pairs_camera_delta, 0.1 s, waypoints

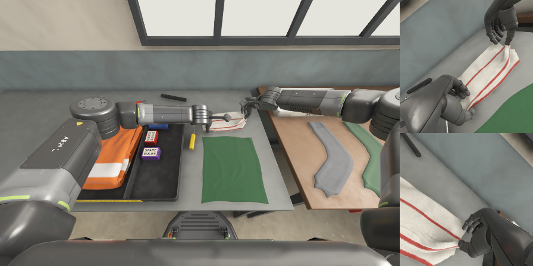R 247 -104 732, -1 57 82, -13 -81 56, 23, tips 15 28 124, 21 66 126, 4 66 126, -12 67 122, -28 69 109. L 45 -30 699, 9 60 79, -14 80 -59, 30, tips 15 -24 125, 21 -69 125, 4 -70 125, -12 -69 122, -27 -71 109. Base. Head 0 50. Camera 558, 0 -60 -80

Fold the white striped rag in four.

R: position x=+0 y=-3 z=+2 rotation rx=-0.6 ry=+0.4 rz=+0.4 grip=-1 thumb thumb_x=+0 thumb_y=+1 thumb_z=+1 index index_x=+0 index_y=+0 index_z=+0 middle middle_x=+0 middle_y=-1 middle_z=+0 ring ring_x=+0 ring_y=+1 ring_z=+0 little little_x=+0 little_y=+0 little_z=+0 | L: position x=+0 y=+2 z=+3 rotation rx=-0.2 ry=-0.1 rz=-0.1 grip=+1 thumb thumb_x=+0 thumb_y=+0 thumb_z=+0 index index_x=+0 index_y=-1 index_z=+1 middle middle_x=+0 middle_y=-3 middle_z=+1 ring ring_x=+0 ring_y=+0 ring_z=+0 little little_x=-1 little_y=-1 little_z=+0 | base forward=+0 left=-1 turn_left=+0.0 | head pan=+0.7 tilt=-0.1
